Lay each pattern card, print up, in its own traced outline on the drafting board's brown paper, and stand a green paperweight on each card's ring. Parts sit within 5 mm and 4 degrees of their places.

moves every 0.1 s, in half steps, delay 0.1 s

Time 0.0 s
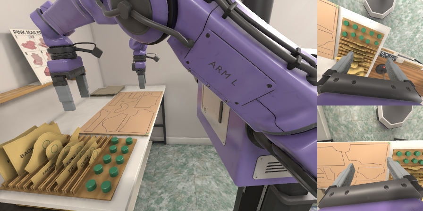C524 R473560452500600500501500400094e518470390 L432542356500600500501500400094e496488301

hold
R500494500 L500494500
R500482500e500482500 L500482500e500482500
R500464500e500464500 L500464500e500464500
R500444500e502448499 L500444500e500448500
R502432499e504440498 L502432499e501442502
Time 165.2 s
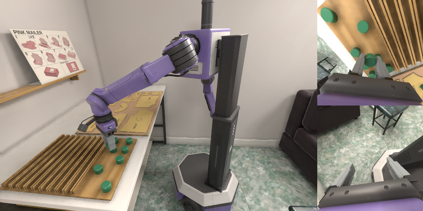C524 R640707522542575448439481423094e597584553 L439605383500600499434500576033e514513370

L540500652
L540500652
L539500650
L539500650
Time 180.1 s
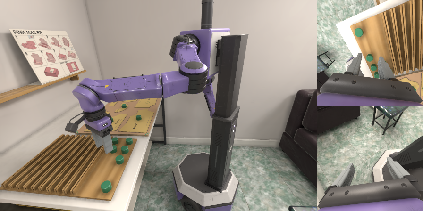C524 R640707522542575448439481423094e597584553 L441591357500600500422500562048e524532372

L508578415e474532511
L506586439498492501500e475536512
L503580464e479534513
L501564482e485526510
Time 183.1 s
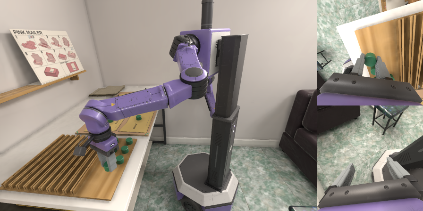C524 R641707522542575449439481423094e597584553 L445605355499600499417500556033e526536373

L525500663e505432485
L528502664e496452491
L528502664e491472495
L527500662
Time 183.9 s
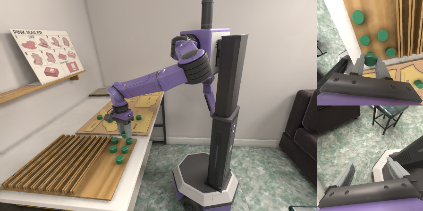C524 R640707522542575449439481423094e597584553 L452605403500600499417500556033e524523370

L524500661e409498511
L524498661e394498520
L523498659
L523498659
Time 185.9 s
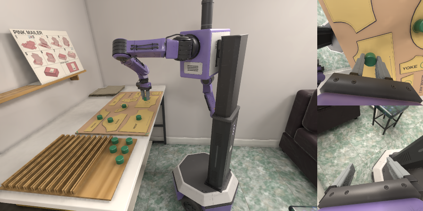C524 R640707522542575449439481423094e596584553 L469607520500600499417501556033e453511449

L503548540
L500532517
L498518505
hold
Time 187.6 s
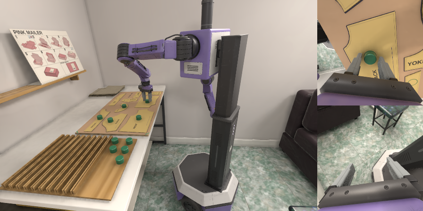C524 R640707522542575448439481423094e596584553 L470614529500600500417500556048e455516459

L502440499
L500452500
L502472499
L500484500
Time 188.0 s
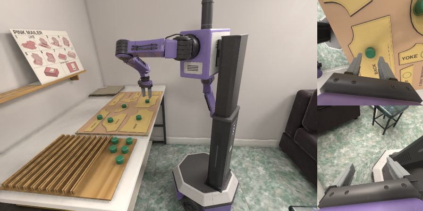C524 R641707522542575448439481423094e597584553 L470605529500600500417500556048e454512457

hold
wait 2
L500500500
B500500499
B497500492
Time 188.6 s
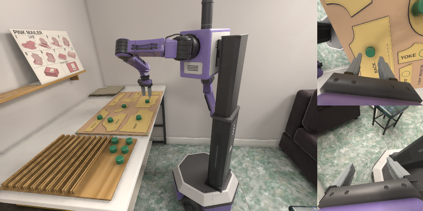C524 R641707522542575448439481423094e597584553 L470604529500600500417500556048e454510456

B491500479
B485501463
L504498500 B479501449
B474501437
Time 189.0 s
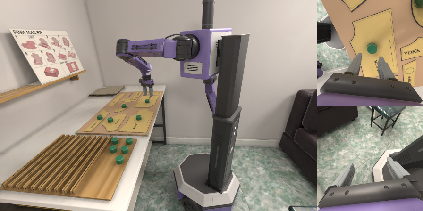C524 R645707517539575446435481426094e603584550 L475604533500600500420500560048e456511461

R501500497 L503498503 B471502429
R501500497 B469502422
B468502421
B468502425
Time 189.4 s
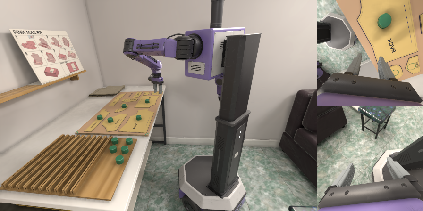C524 R659707495528575440422481440094e624584536 L496604544500600500433500574048e463511477

B471502429
L499500498 B474502437
B479501449
B484501463
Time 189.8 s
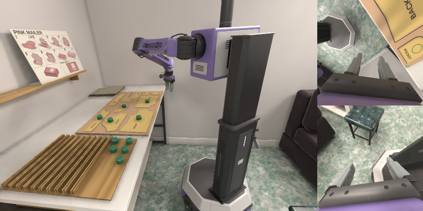C524 R669707470515575436412481457094e643584517 L519603551500600500449500586048e473510492

L496502500 B491500479
R499498503 B499500492
L496502500 B510500500
L496502502 B521500500
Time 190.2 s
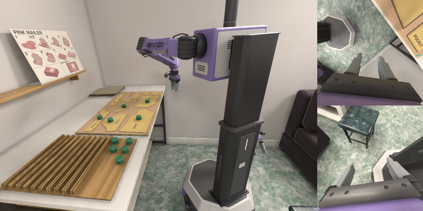C524 R671707460510575435409481463094e649584509 L528604552500600500456500590048e477510497

B533500499
B544500499
B554500499
B562500499
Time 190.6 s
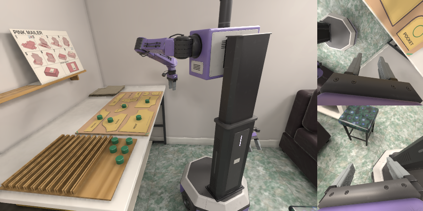C524 R667707472511575435409481463094e644584521 L523604562500600500456500590048e473510507

B568500499
B571500500
B572500500
B570500500
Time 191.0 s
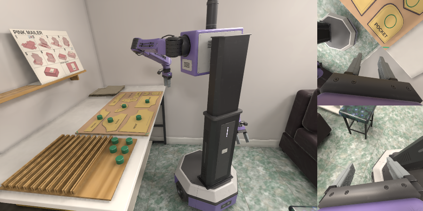C524 R657707496511575435409481463094e635584545 L513604587500600500456500590048e463510532

B567500500
B561500500
B554500500
B545500500
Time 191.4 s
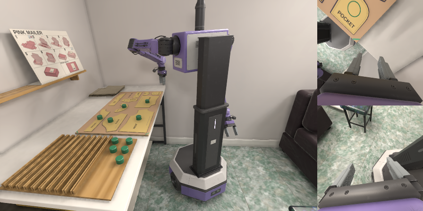C524 R648707522511575435409481463094e625584570 L503604613500600500456500590048e454510557

B534500500
B522500500
B509500501
B502500507
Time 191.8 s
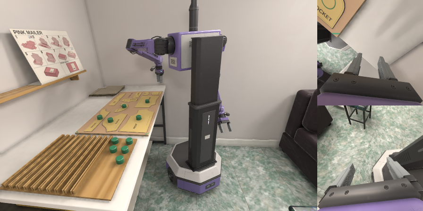C524 R642707535511575434409481463094e620584584 L498604627500600499456501590048e448510571

B499500517
B500500531
R499500503 L496502502 B501500544
B502500556
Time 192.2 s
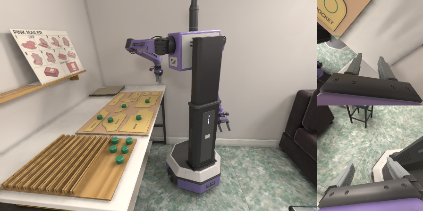C524 R642707538513575435411481459094e617584586 L494604624500600500452500588048e447510566

R499500503 L497500499 B501500565
L498498496 B501500573
B501500578
B502500582
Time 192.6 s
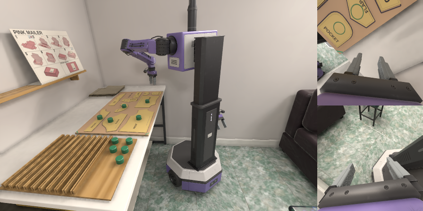C524 R639707552524575438419481445094e606584595 L479604610500600500438500578048e442510546

B502500584
B502500584
B502500581
B502500576
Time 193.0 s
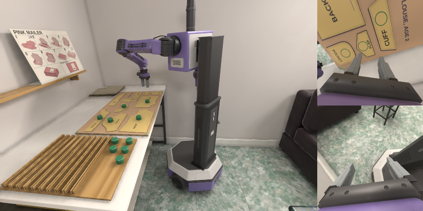C524 R631707569538575446434481427094e590584603 L462604588500600500421500562048e441510517

B501500569
B501500560
B501500550
B501500538
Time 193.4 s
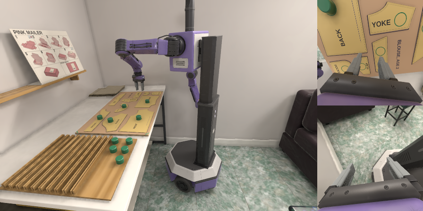C524 R622707581548575454449481416094e575584607 L452604567500600500411500545048e445510493

L501500502 B501500526
B500500512
R502500499 L502500504
hold
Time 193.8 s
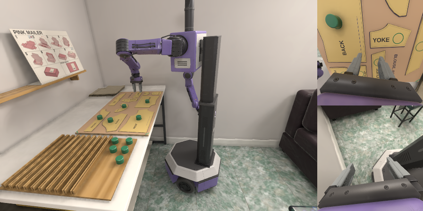C524 R617707586551575458457481412094e568584607 L449604558500600500407500538048e449510483

hold
hold
hold
L500500478500502500500
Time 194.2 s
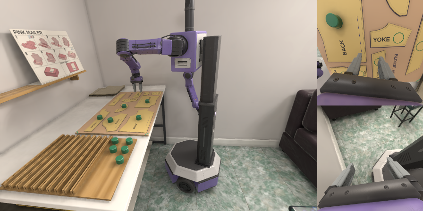C524 R618707586551575458456481412094e568584607 L449604558500600500407500538048e449510484

L503500454
L503500417500506500500
L502500387500506500500e514496391
L503500365500508500500e525498369
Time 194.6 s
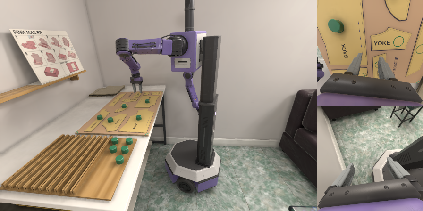C524 R618707586551575458456481412094e568584607 L450604553500600500408500539048e449510479

L504500351500510500500e539504352
L505500347500510500500e554504346
L506500344500510500500e571512346
L506500344499510498500e586518346
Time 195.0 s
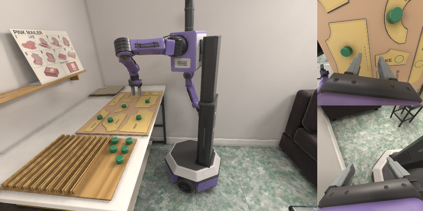C524 R618707586551575458456481412094e569584607 L450604532500600500410500543048e453509458

L506500344497510499500e606526351
L507502342497510499500
L505502343498510501500
L505502343498510501500
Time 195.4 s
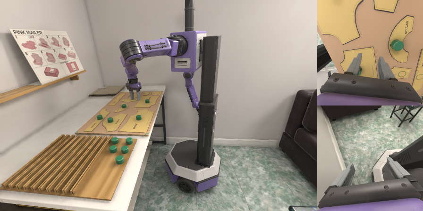C524 R618707586551575458456481412094e569584607 L450604509500600501412500548048e468513435

L505502343498510501500
L507502342497510499500
L506502340497510499500
L506502340497510499500
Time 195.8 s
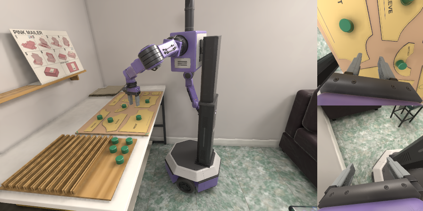C524 R618707586551575458456481412094e569584607 L451604485500600501415499552048e492520418

L506502340498510501500
L504502341498510501500
L504500339498510501500
L504500339497510499500e598512501
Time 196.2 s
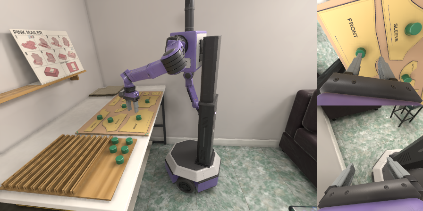C524 R618707586551575458456481412094e569584607 L452604462500600501418499557048e515524412

L505500338497510499500e580512506
L506502340499510498500e566514508
L505502343500510500500e553514509
L505504347500510500500e538514508
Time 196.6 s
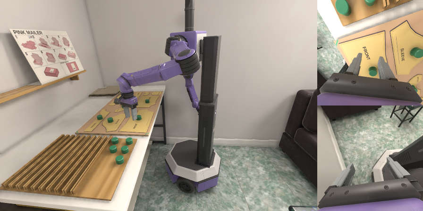C524 R618707586551575458456481412094e568584607 L452604438500600500421500561048e529526413

L505506353498510501500e525514507
L505512364498508501500e513514506
L506520381498508501500e502516504
L502526410e494516502
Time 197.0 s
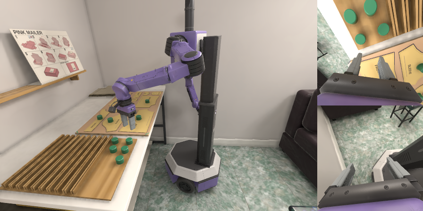C524 R618707586551575458456481412094e569584607 L453605415500600501424500565048e534528414

L503530443e494514502
L499524472e492512501
hold
hold
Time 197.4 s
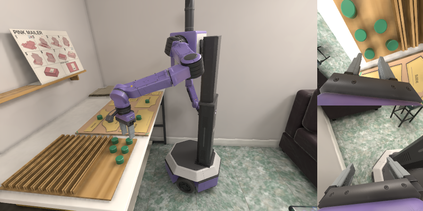C524 R618707586551575458456481412094e568584607 L453609404500600501426500567048e533531414

hold
hold
L500518500
L497534499
L497546499
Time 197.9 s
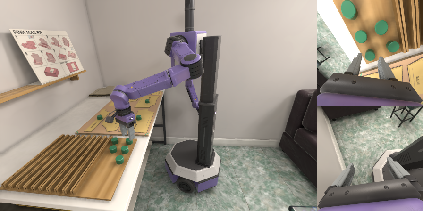C524 R618707586551575458456481412094e568584607 L453610403500600500426500567048e533531414

L497546499
L500534500
hold
hold
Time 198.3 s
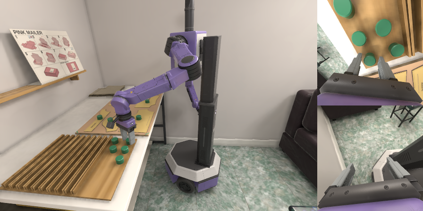C524 R618707586551575458456481412094e568584607 L453617403500600500426500567048e531533415

L502502499500502500460
L500500500500500500460
L500500500500500500461
hold
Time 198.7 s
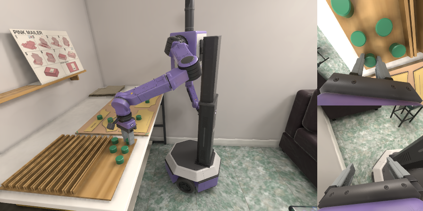C524 R618707586551575458456481412094e568584607 L453618403500600500426500567033e531533415

L500496500
L500480500e507500501
L499460503e511492500
L497440519e512484497
L491428542e511476495
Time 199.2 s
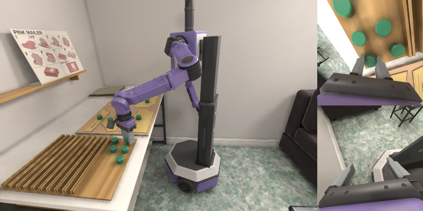C524 R618707586551575458456481412094e568584607 L453616403500600500426500567033e531533415

L485436580e500474494
L478452610e482476492
L472472634e468480491
L469486646e451486492
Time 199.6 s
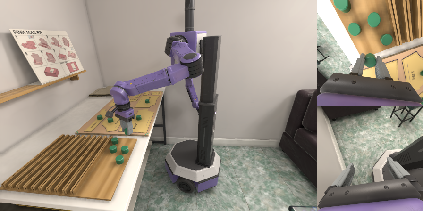C524 R618707586551575458456481412094e568584607 L451606412500600500426500567033e532529414

L469494653e439488493
L470498655e424486494
L471500657e410484498
L470500655e399482502
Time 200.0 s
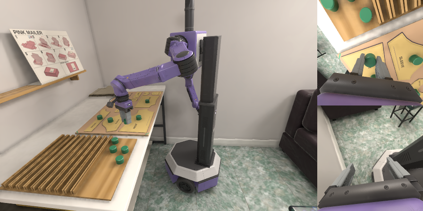C524 R618707586551575458456481412094e568584607 L446605434500600500426500567033e524527413

L470498655e389480508
L470498655e378478517
L470498655
L470498655
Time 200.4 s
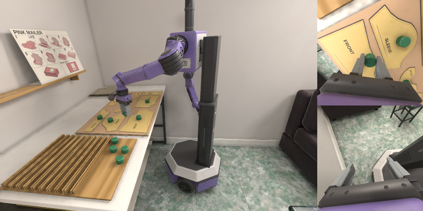C524 R618707586551575458456481412094e568584607 L442605458500600500426500567033e508524413

L470498655
L470498655
L468498655
L468498655
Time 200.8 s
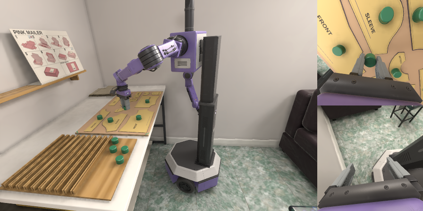C524 R618707586551575458456481412094e568584607 L437605481500600500426500567033e486518421

L468496655
L468498655
L468496655
L468496655e416484638
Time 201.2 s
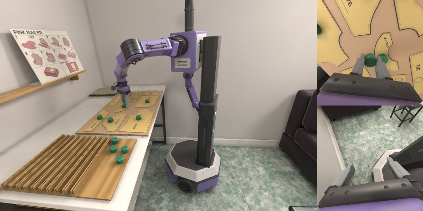C524 R618707586551575458456481412094e568584607 L432605504500600499426501567033e465511438

L468496655
L468500655
L470506650
L472514639
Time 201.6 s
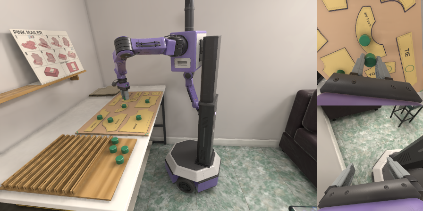C524 R618707586551575458456481412094e569584607 L428605527500600499426501567033e453508459

L475528620e479530619
L479542597e488540598
L485550564
L491546536
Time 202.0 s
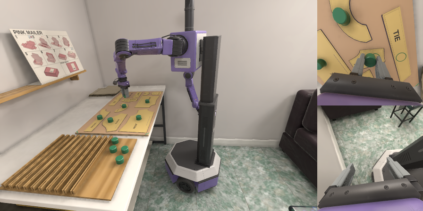C524 R618707586551575458456481412094e569584607 L424609547501600499426501567033e449512479

L495532515
hold
L498506501
hold
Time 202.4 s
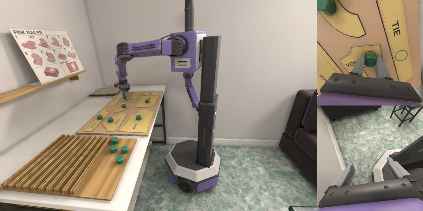C524 R618707586551575458456481412094e568584607 L423615551500600500426500567033e449516484

hold
hold
L500502500
L500508500500500500515
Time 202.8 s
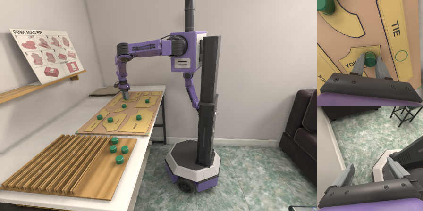C524 R618707586551575458456481412094e568584607 L423615551500600500426500567033e449516484

hold
hold
hold
L502498499
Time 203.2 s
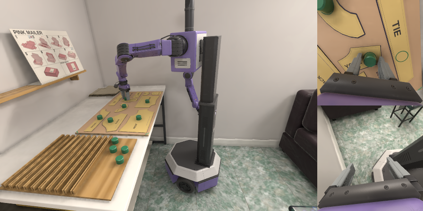C524 R618707586551575458456481412094e568584607 L423616551500600500426500567048e449517485

L502480499
L500456496
L500422485e500458463
L502396469500502500500e505444442
L505384444e511438416
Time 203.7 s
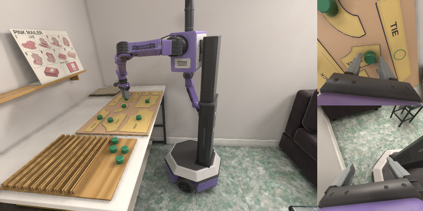C524 R618707586551575458456481412094e568584607 L423611551500600500426500567048e448514483

L507388417500504500500e519444397
L511408390
L512434370499504498500
L512460355499504498500
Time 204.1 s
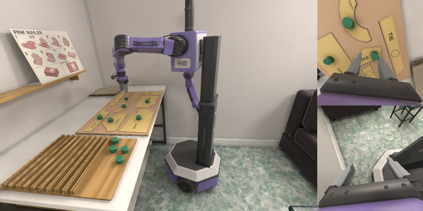C524 R618707586551575458456481412094e568584607 L424595540499600501427499568048e451505468

L514480348499506498500
L515492345e574524362
L517498344497506499500e584538367
L516502342
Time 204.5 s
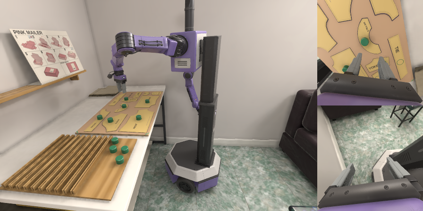C524 R618707586551575458456481412094e568584607 L425589518499600501428499570048e459504447

L516502342497506499500
L516502342
L516502342499506498500
L516502342
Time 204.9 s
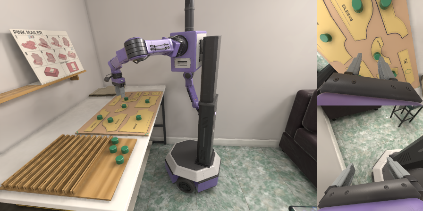C524 R618707586551575458456481412094e568584607 L427589495499600501430499572048e474511429

L516502342499504498500
L515502341497504499500
L513502341497504499500
L513502341497506499500
